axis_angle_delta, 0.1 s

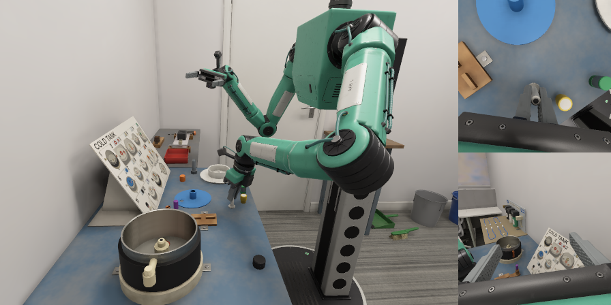R 535 -56 432, 44 89 -8, 88 -42 21, 110. L 407 175 44, 22 -19 -96, -67 -74 -1, 11. Base. Camera 466 941 471, -5 -95 -32, -100 4 4

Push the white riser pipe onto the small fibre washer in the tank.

right position: 0.0 0.0 0.0; rotation: 0.47 -0.88 -0.01 0.1
left position: 0.0 0.0 0.5; rotation: 0.03 -0.99 0.10 0.1; gripper: 0.0
base: 0.0 0.0 0.0
